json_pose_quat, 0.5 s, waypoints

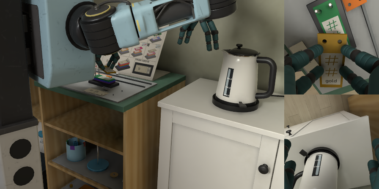R 507 -161 260, 0 0 -100, 0 100 0, 112, tips 19 -66 131, 19 66 131, -19 66 131, -19 -66 131. L 406 255 105, -1 3 -100, 98 -20 -2, 23, tips 19 20 130, 19 -19 130, -19 -20 130, -19 20 130. Base. Camera -339 -850 463, 62 71 -35, 76 -65 2
{"right": {"position": [0.507, -0.161, 0.260], "rotation": [0.001, 0.000, -1.000, 0.000], "gripper": 0.112, "thumb": [0.019, -0.066, 0.131], "index": [0.019, 0.066, 0.131], "middle": [-0.019, 0.066, 0.131], "ring": [-0.019, -0.066, 0.131]}, "left": {"position": [0.406, 0.255, 0.105], "rotation": [0.013, -0.774, -0.634, -0.004], "gripper": 0.023, "thumb": [0.019, 0.020, 0.130], "index": [0.019, -0.019, 0.130], "middle": [-0.019, -0.020, 0.130], "ring": [-0.019, 0.020, 0.130]}, "base": [0.000, 0.000, 0.000]}

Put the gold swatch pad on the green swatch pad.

{"right": {"position": [0.507, -0.160, 0.261]}, "left": {"position": [0.410, 0.317, 0.104], "rotation": [0.000, -0.631, -0.776, 0.001], "gripper": 0.009, "thumb": [0.019, 0.016, 0.129], "index": [0.019, -0.011, 0.128], "middle": [-0.019, -0.010, 0.127], "ring": [-0.019, 0.010, 0.127]}}
